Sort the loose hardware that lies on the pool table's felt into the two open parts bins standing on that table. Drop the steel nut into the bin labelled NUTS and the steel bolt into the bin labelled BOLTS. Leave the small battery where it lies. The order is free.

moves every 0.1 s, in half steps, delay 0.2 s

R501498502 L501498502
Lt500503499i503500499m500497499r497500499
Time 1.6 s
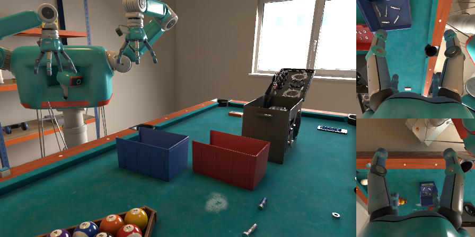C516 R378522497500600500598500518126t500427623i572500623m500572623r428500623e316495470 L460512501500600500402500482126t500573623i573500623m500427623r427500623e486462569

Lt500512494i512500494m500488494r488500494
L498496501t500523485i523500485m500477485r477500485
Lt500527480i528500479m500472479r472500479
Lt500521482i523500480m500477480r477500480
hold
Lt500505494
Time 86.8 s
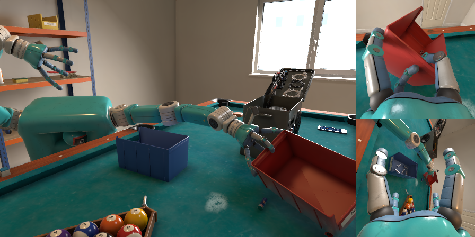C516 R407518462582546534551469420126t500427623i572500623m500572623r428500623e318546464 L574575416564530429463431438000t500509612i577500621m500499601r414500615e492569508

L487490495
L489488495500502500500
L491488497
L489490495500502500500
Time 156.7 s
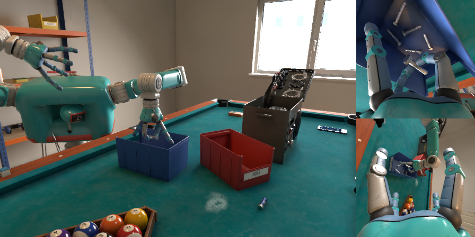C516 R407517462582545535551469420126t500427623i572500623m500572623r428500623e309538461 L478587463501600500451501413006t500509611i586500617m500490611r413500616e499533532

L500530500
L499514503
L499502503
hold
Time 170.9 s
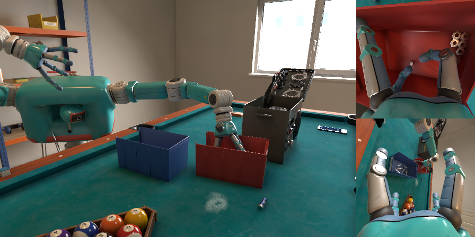C516 R407517462582545535551469420126t500427623i572500623m500572623r428500623e309539461 L549594450513593465406500466024t500519611i595500610m500481611r400500605e500545528

L497498502500518500500i503500496r497500497
Li503500495r499500499
L499496503502504499500i504500495r500500501
Li505500494
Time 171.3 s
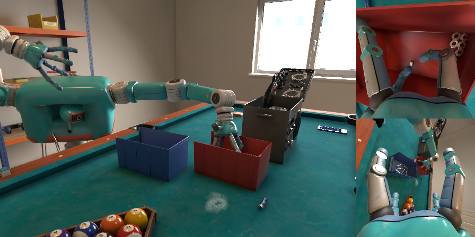C516 R407517462582545535551469420126t500427623i572500623m500572623r428500623e309539461 L548594450507593463402500481024t500519611i594500610m500481611r399500604e500546527

Li505500493r502500502
Lr503500503
L503496501500496500500i502500498
L504494499500490500500i503500497
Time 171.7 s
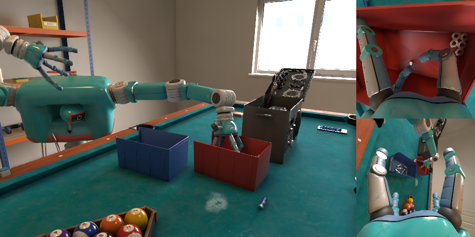C516 R407517462582545535551469420126t500427623i572500623m500572623r428500623e309539461 L548594450507593464402501482024t500519611i596500609m500481611r401500606e499546527

L506492498500484500500i502500498
L508486497500480500500i502500498
L508470497501476497500
L508448497501472497500
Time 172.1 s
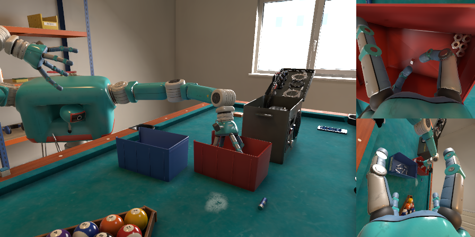C516 R407517462582545535551469420126t500427623i572500623m500572623r428500623e309539461 L549593450510593464404500473024t500519611i596500609m500481611r404500608e499545525

L506426501502474496500
L499412506504476495500
L493404512505478497500
L488402518506480498500t500502500m500498500
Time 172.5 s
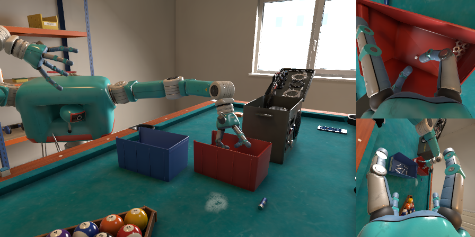C516 R407517462582545535551469420126t500427623i572500623m500572623r428500623e309539461 L551581450519593468411503455024t500519611i596500609m500481611r404500609e496539523

L476418533507480503500t500510501m500490500
L461440553504480507500t500515504m500482507
L455462572503478508500t500518509m500482510e532468594
L449476578504476509500t500514509m500485509
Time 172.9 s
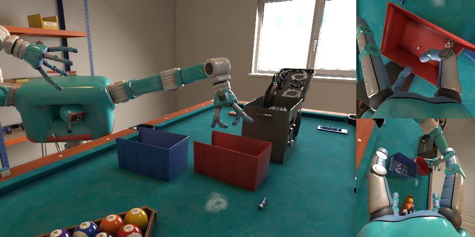C516 R407518462582545535551469420126t500427623i572500623m500572623r428500623e309539461 L547563455523594476419505442034t500524612i596500609m500477611r404500609e497530529

L445486579505476511500m500491506
L446490578505476511500
L446488580504476509500
L446486580502476511500
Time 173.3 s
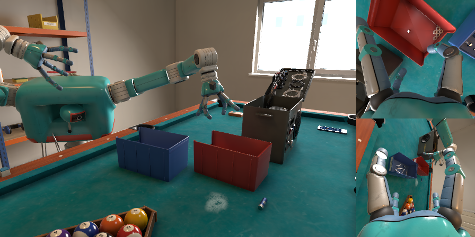C516 R407518462582545535551469420126t500427623i572500623m500572623r428500623e309539461 L534559473520597483432501427068t500540622i596500609m500459622r404500609e502527548

L447486579502476511500t500501500
L450486575505476511500
L452488569504478509500
L460490559503482508500
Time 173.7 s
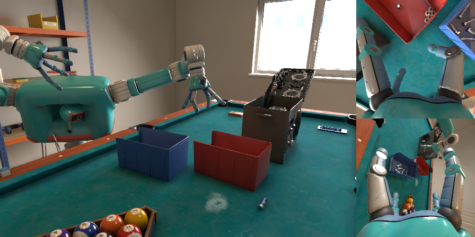C516 R407517462582545535551469420126t500427623i572500623m500572623r428500623e309539461 L524557488516598487444498417069t500541622i596500609m500458622r404500609e503527564

L470492549503486508500
L475492538503488505500
L484494523502492503500
L494496509
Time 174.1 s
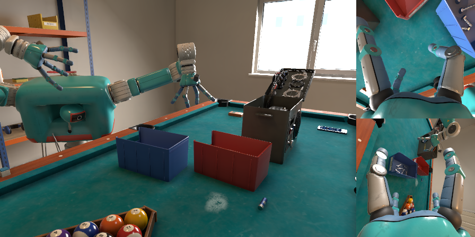C516 R407517462582545535551469420126t500427623i572500623m500572623r428500623e309539461 L516555500512599491455497411070t500541622i596500609m500458622r404500609e502528572

hold
hold
hold
hold
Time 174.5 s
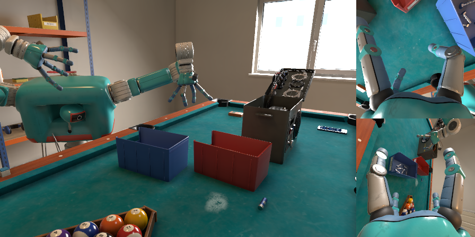C516 R407517462582545535551469420126t500427623i572500623m500572623r428500623e309539461 L515555502511599492458498409070t500541622i596500609m500458622r404500609e502528573

hold
hold
hold
hold
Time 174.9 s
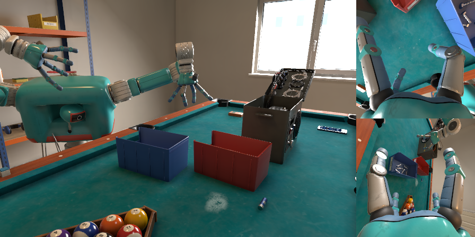C516 R407517462582545535551469420126t500427623i572500623m500572623r428500623e309539461 L515555502511599492458498410070t500541622i596500609m500458622r404500609e502528573

hold
hold
hold
hold
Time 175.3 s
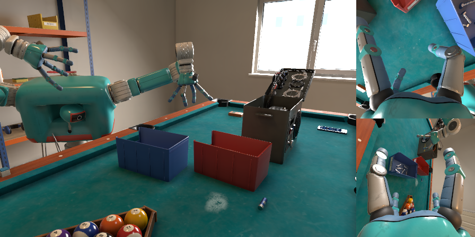C516 R407517462582545535551469420126t500427623i572500623m500572623r428500623e309539461 L515555502511599492458498410070t500541622i596500609m500458622r404500609e502528573

done
